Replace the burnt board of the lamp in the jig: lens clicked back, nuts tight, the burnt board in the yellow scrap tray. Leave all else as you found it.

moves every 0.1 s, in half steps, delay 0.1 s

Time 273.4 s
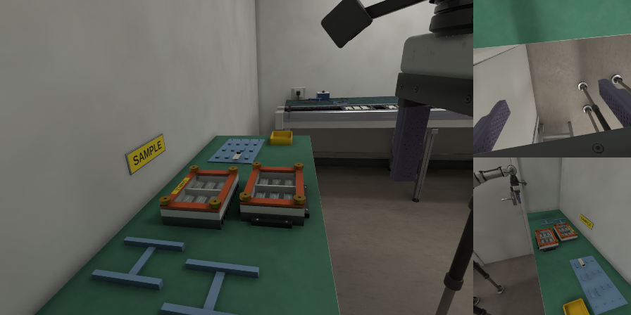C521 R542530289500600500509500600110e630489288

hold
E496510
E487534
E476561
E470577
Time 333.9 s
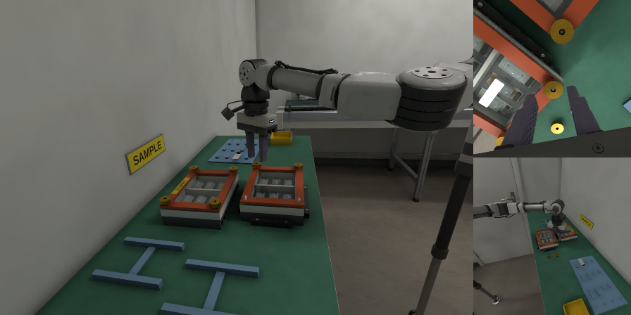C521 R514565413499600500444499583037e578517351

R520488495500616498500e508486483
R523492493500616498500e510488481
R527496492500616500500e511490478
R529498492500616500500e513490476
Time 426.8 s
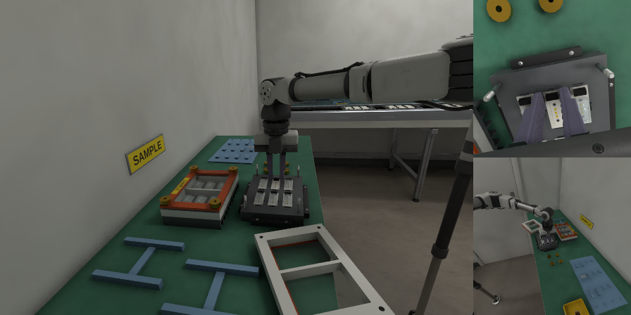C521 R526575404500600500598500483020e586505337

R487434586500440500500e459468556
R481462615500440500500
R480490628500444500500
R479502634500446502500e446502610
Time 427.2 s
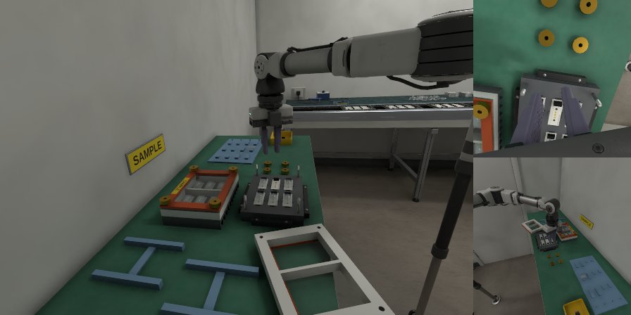C521 R523562419500600500598500521026e578499348

R477502634500446502500e455500617
R477500634500446502500e463500620
R479502634502446502500e471504623
R479502634502446502500e479506632
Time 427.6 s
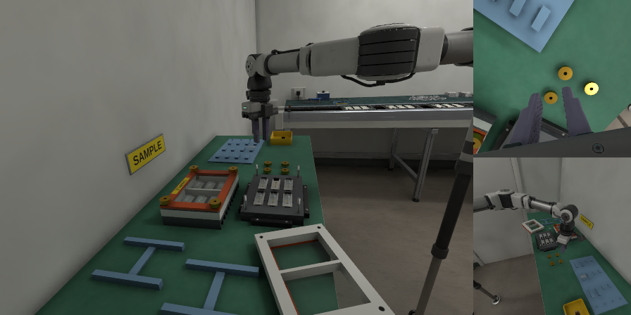C521 R519562447500600499582500557026e568499372

R479506632502444502500e488508639
R481524621502442502500e499516631
R483546603502440502500e509524616
R488566562500448502500
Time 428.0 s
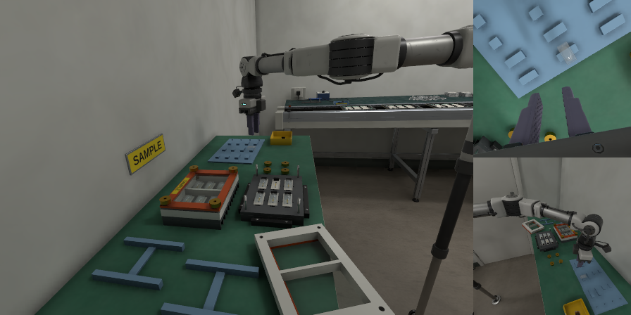C521 R515565473500600500554500584026e566501399

R493570525500462502500
R496548502500478502500
hold
R500502500
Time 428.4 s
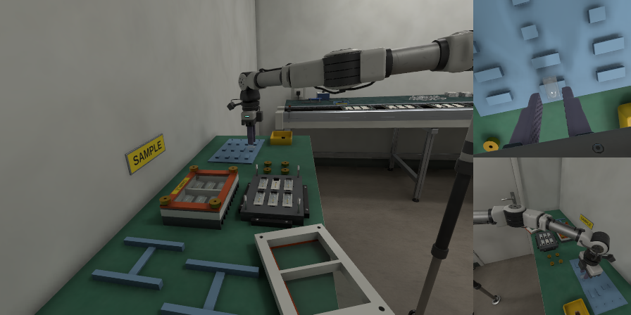C521 R513577482500600499527501596026e567508410

hold
R498504498
R496512501
R494522503
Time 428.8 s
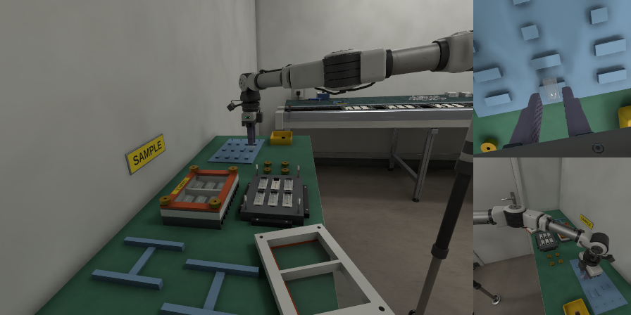C521 R513578482500600499527501596026e567508410

R496524502
R496520501
R498510500
R500504500
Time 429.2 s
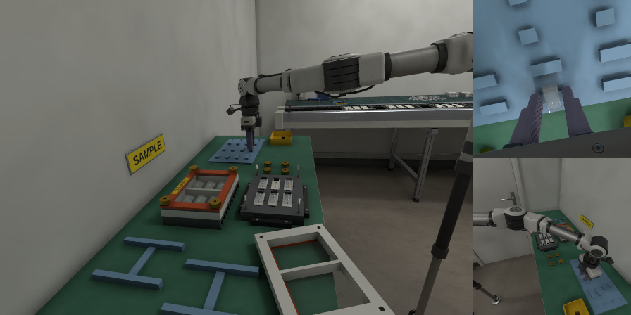C521 R512582482500600499527501596026e568510412

hold
R500500500500500500474
hold
hold
hold
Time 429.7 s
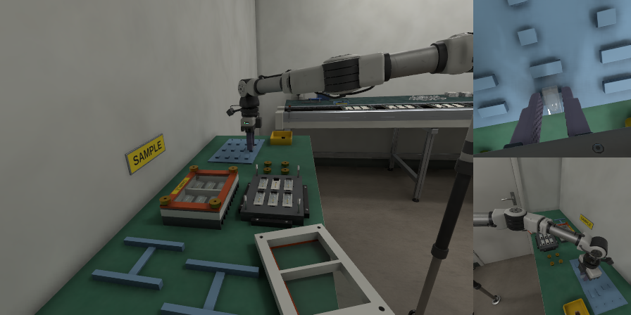C521 R512582482500600499527501596018e568511412

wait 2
R500498500
R500492500
R500486500
R500480500
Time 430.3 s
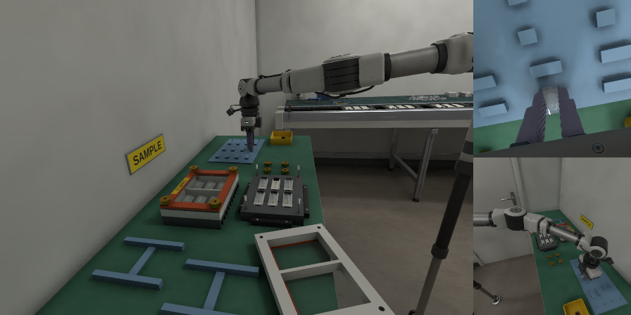C521 R512582482500600499527501596017e568510412

R502480500
hold
hold
hold
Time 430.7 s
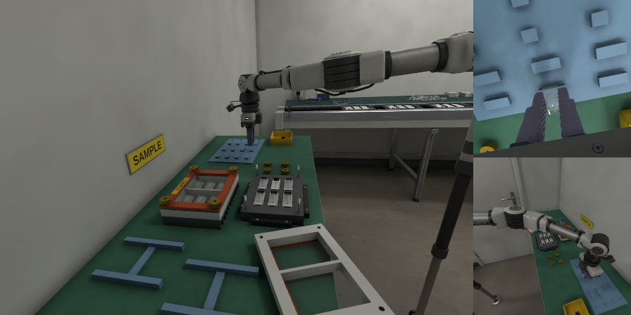C521 R513578482499600499527501596017e568509411

R499462496502516498500e497478490
R502428484502534498500e492460471
R507420445502550500500e485456427
R514444405500560500500e487466387
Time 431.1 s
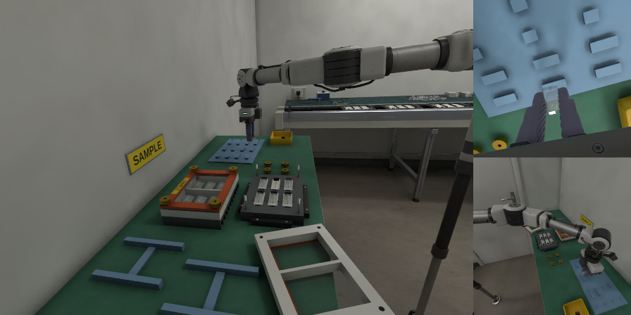C521 R512571481500600500538500593017e567505409

R516470375500560498500
R519490364498558498500
R520498360498556498500e519498362
R520500360498554498500e528492369
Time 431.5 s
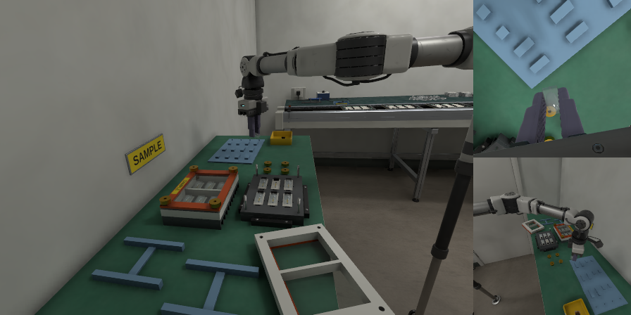C521 R516563458500600501572500569017e566501383

R520500360500554498500e536498376
R520500360500554498500e545498379
R520500360500554498500e550496389
R521502362498554500500e555496396
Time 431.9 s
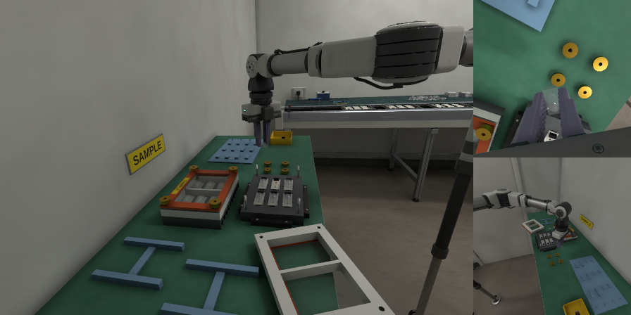C521 R520562430500600501593499537017e573500357

R519510366500558500500e562504403
R517524379500558498500e558512420
R512546418500550498500e540524450
R505562461498540500500e521528477
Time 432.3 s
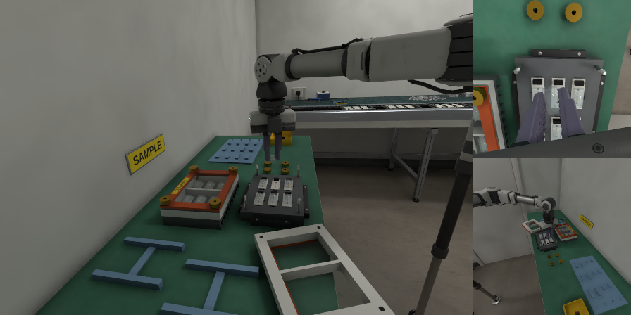C521 R524564402500600501600500497017e586500337

R500548488498524500500e505520495
R500524498
R500506500
hold
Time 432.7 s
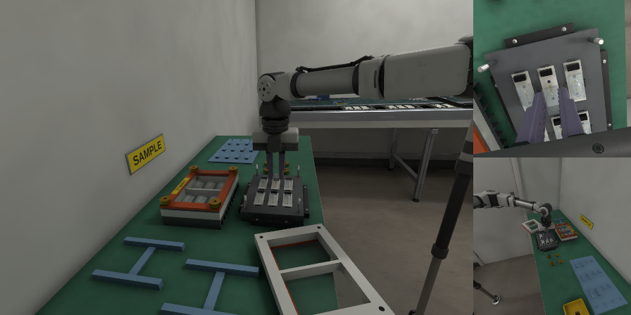C521 R525574397501600500598499478017e588505334

hold
hold
R498508502500502502500
R498516502
R498518502
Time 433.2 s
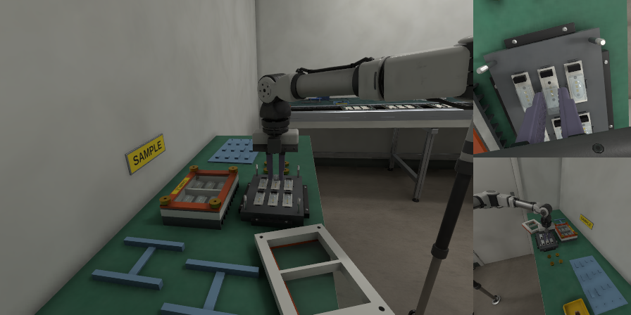C521 R524575398500600500597500477017e588505334

R500514502
R500510500
R500508500
R500506500
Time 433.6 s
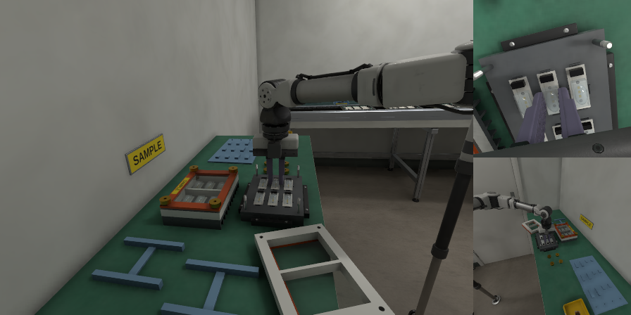C521 R524578398500600500597500477017e588507334

hold
R500502500500502500500
hold
hold
R500508500
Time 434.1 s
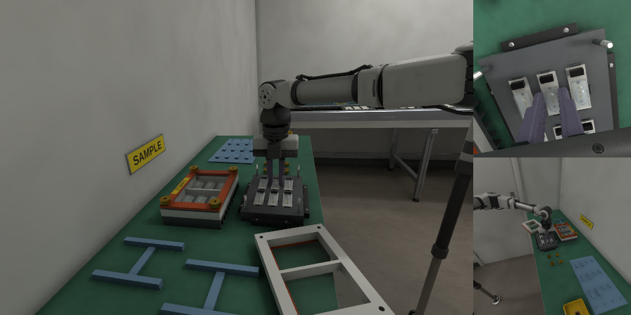C521 R524578398500600500597500476017e588507334

R500514500
R500520500
R500528498
R500532498
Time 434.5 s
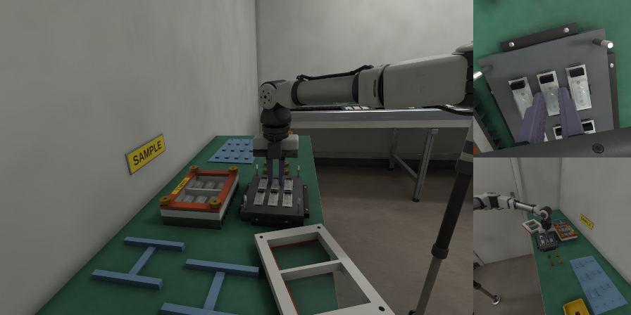C521 R524578398499600500597501476017e588508335

R500532498
R500526498
R500518498
R500510498
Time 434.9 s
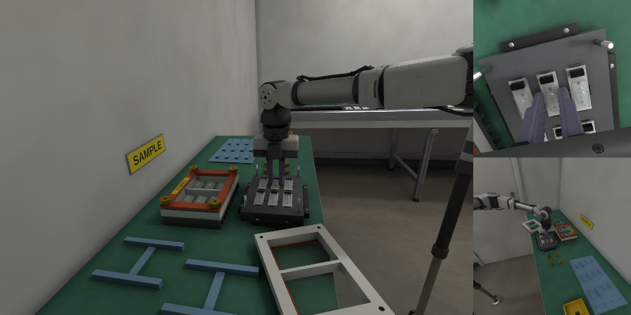C521 R524578398499600500597501476017e588508335

R500504498e498490500
R500500498e496490502
R500498498
R500496498
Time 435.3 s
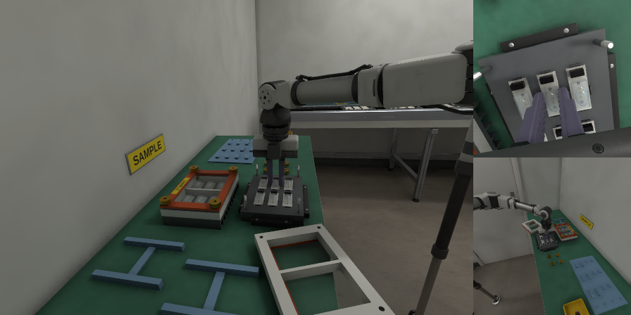C521 R524578398500600501597500476017e588507334

hold
hold
R500498498
R500500498498500500510
R500500498498500500505
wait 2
R500494500500496500500
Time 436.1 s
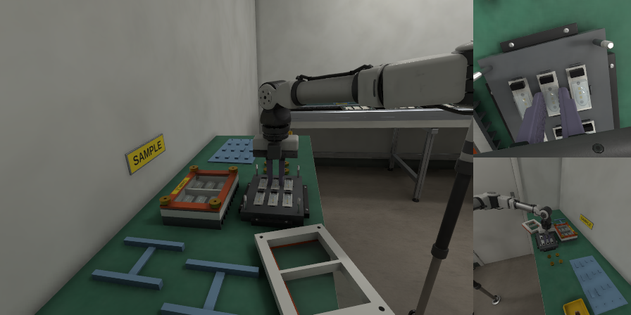C521 R524578398500600501597500477024e588507334

R500466502500480502500
R501434496503460506491
R504418467504438512500e532464464
R507424432506422513500e553464445
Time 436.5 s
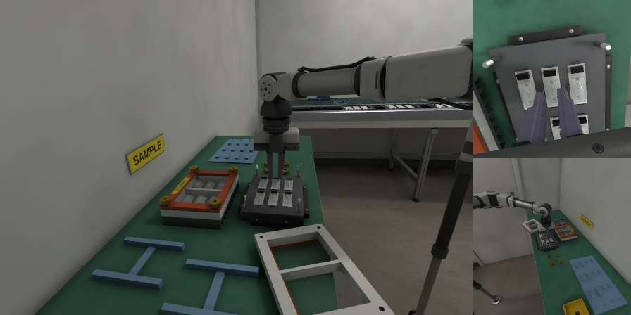C521 R524571397498600501600502490013e589504333

R509452400508420513500e572478434
R511482382507424511500
R510498372509428511500
R512502371509430511500e586514447
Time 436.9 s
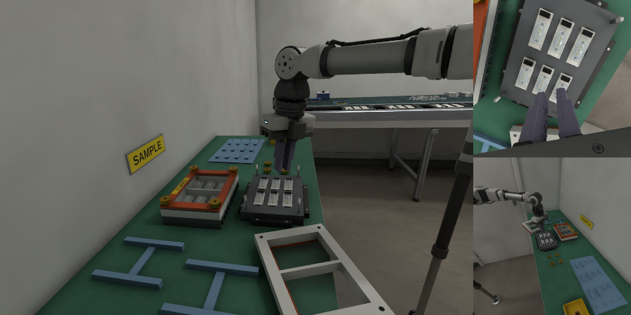C521 R526560379487599501589511544013e603500320

R512502371509432511500e583512455
R512502371510432513500e584514461
R510502372512432513500e580520467
R510506374512432513500e573520474
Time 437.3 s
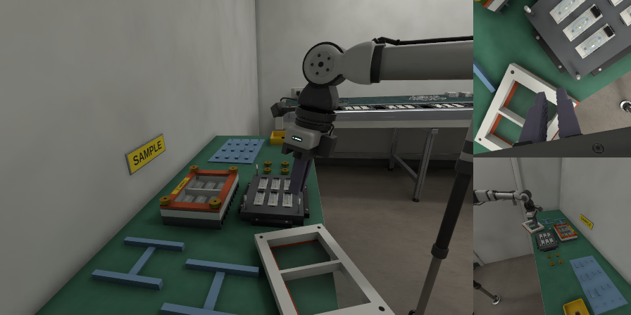C521 R528561352479598500556512582013e621503310

R510528388514426514500e568532481
R508554408516424516500
R505568445514436514500
R501570480511454509500
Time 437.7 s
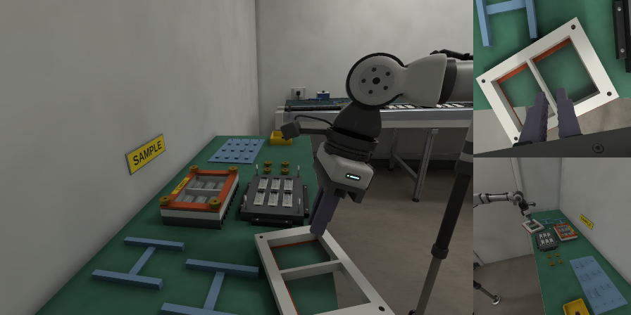C521 R530566329469595497506505600013e635510307

R500544500505476505500
hold
R500500500
R500500500500500500500
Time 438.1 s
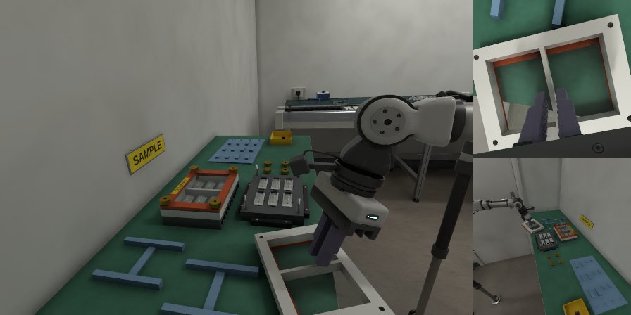C521 R530576327466594495484500599013e638518307

R500502500
R500508500
R500516500500500498500
R500520500
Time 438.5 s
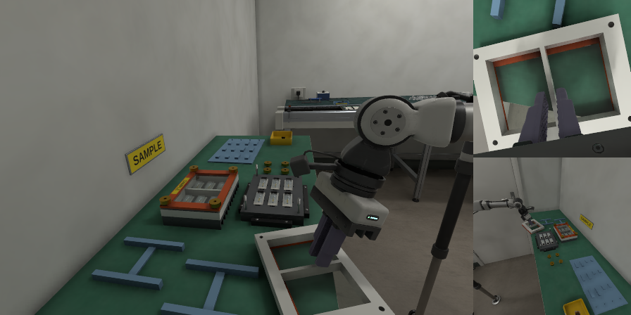C521 R530576326466594495484500599013e638518307

R500520500
R500512500
hold
hold
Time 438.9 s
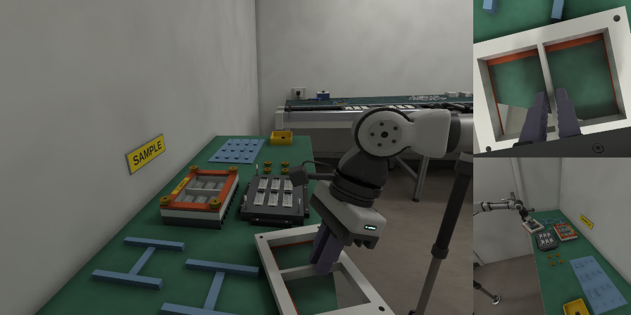C521 R530580327467594495484500599013e638520308

R500500500500500500487
hold
hold
hold
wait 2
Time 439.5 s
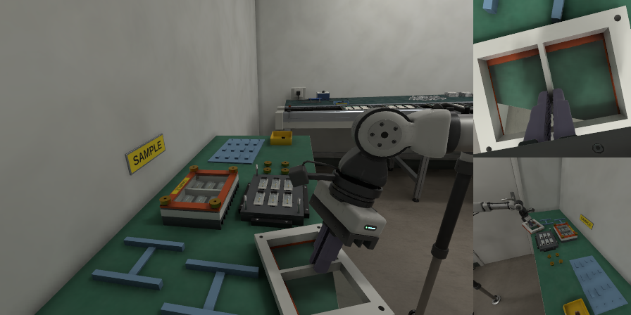C521 R530580327467594495484500599005e638520308

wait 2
R500494500e500490498
R500486500
R500466500
R500446502
R499422508e499460492
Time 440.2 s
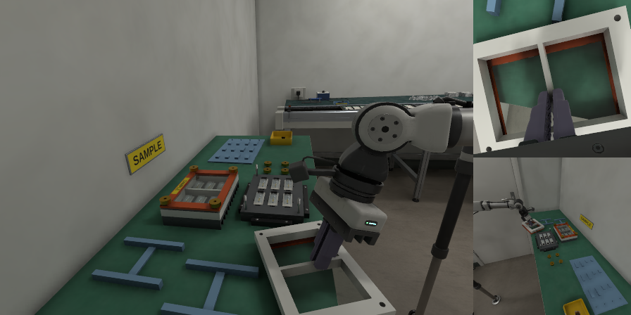C521 R530577327467594495484500599005e638518307

R497414523500504500500e493452493
R493436557500510500500
R492470592500516500500
R490494608500520500500e459500511
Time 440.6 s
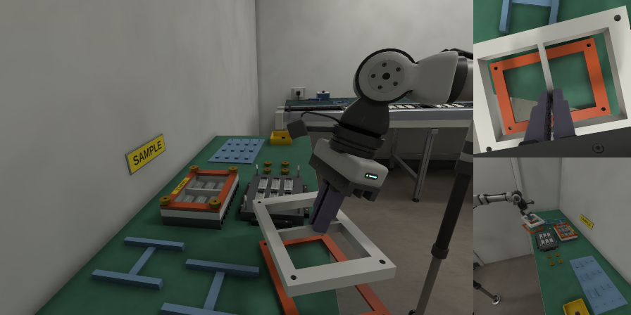C521 R530561332466594495487500599005e635510306

R490498610500520500500e453500514
R490498610502520500500e450498517
R490500610502520500500e448500519
R490500610500520500500e443500524
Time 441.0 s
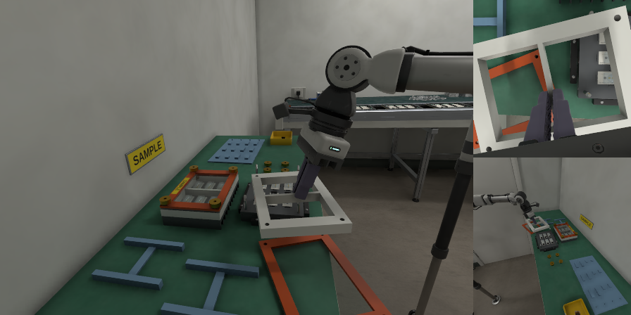C521 R528560354466594500501500600005e626510309

R490498610500520500500e441498526
R491498606500518502500e441500530
R492500596500518502500e447502529
R493510573500514500500e457504526
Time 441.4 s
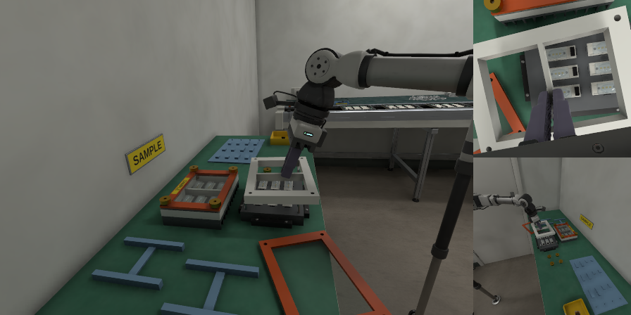C521 R526560377467594505515500599005e613510315

R494518547502508500500
R497516523
R501510508500502500500
hold
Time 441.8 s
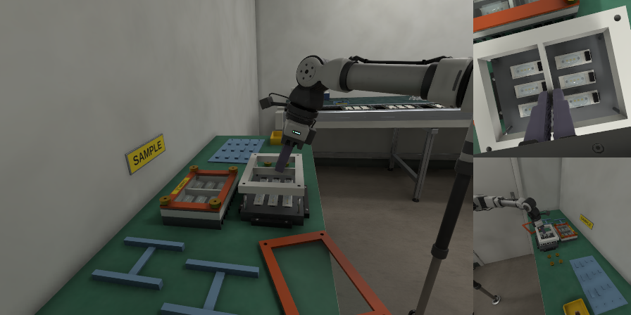C521 R525563388467594508521499598005e607511319

hold
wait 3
R500498498
hold
hold
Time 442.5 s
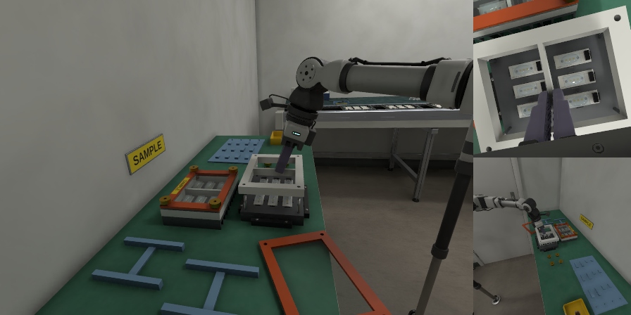C521 R525564388467594508522500598005e607512319

hold
R500504500
R502510498
R502514498
R500514500
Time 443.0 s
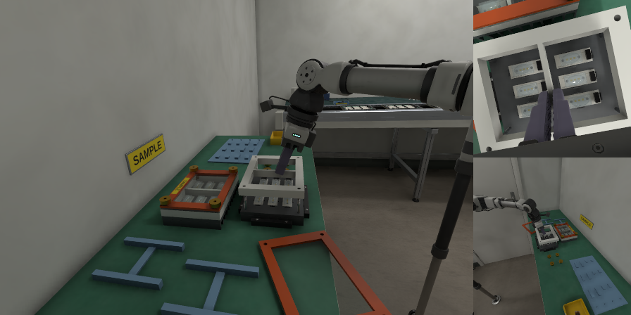C521 R525565388467594508522500598005e607512319

R500516502
R500518500
R500520500
R500516500
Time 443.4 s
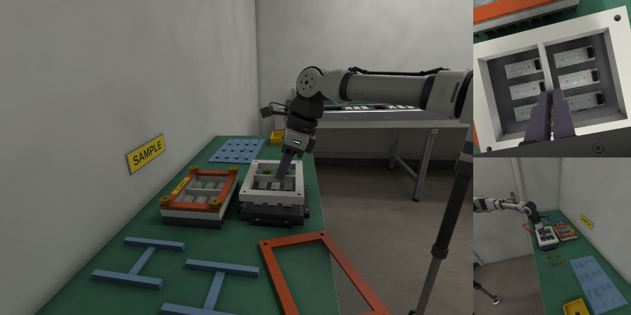C521 R525569388467594508522500598005e607514319

R500510500
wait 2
R502502500
R502496502
hold
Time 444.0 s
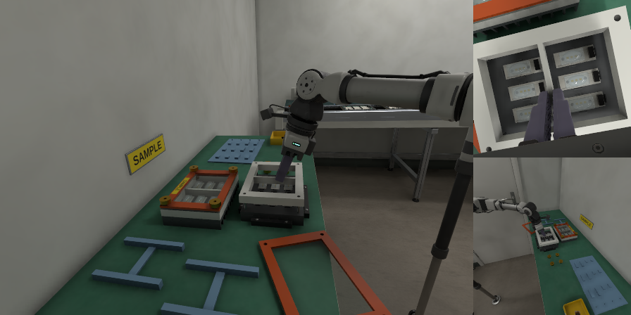C521 R525569388467594508522500598005e608515319

R500498500
R500506500
R500510500
R500506500500500502500
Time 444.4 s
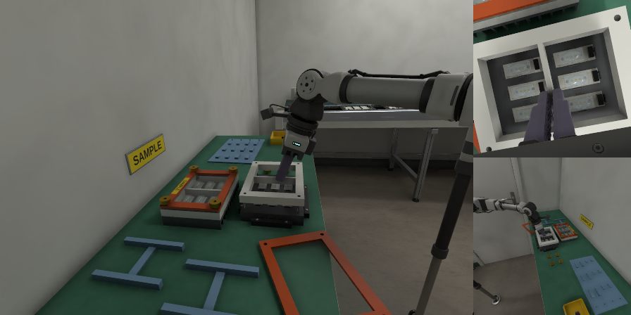C521 R525570388467594508522500598005e608515319

hold
hold
hold
R500508500500500498500
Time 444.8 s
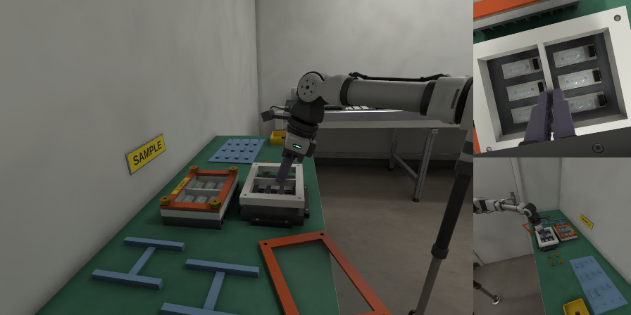C521 R525570388466594508522500598005e608516319

R500516500
R500520500e498502502
R500516500
R500512500
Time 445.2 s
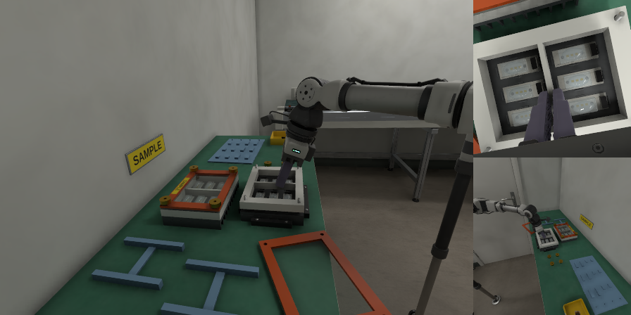C521 R525574388467594508522500598005e608517319

R502508500
hold
R500500500
hold
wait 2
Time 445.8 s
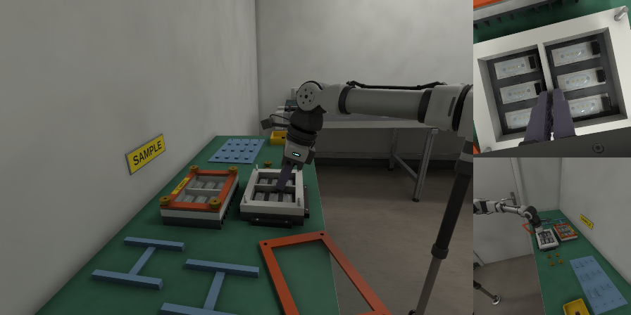C521 R525575388467594508522500598005e608517319

R500500500500500500510
R500500500500500500508
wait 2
R500494498
R503462496498502502500
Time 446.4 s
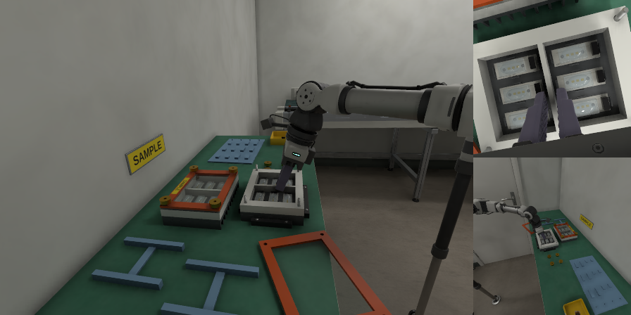C521 R525575388467594508522500598013e608517319

R506432485497502510509
R519432457492506529500
R529452426484510546500e609488442
R537476409473510556500e628502447
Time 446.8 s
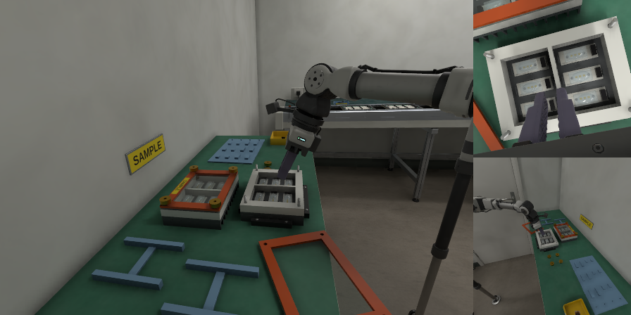C521 R526566386462592507523503597013e613514315

R538492406463508557500e632516459
R539502408453508555500
R540508406442512550500
R540510404431518545500e616512491
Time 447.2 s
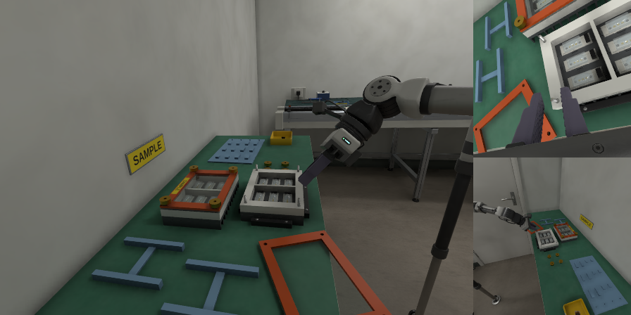C521 R534561365426567489521538590022e640516306

R540514406424524540500e619510499
R539518410422528534500e633540517
R536520417423530532500e640562534
R534520423425528530500
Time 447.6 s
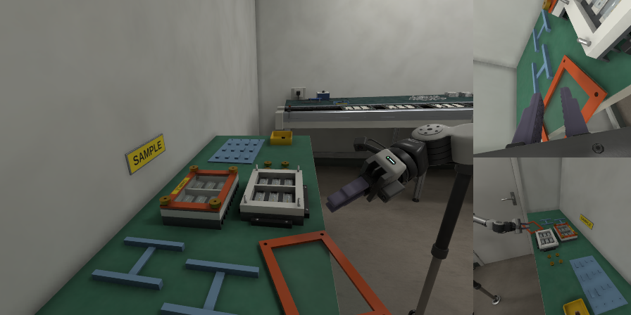C521 R543564346408533477515582555022e666521307

R533520431431522527500
R529518442441516524500
R518510465464508515500
R506504487
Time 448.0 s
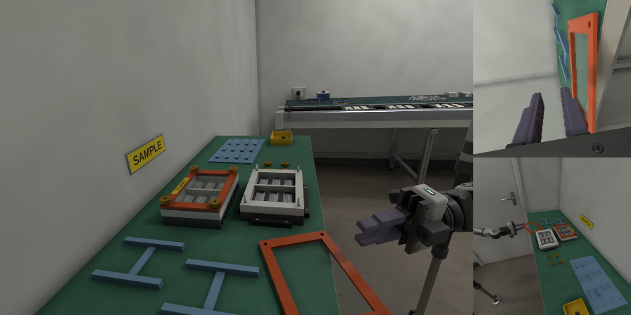C521 R549568332402504483502600508022e688533316

hold
R498498500500500500500
R498502500
R498522500
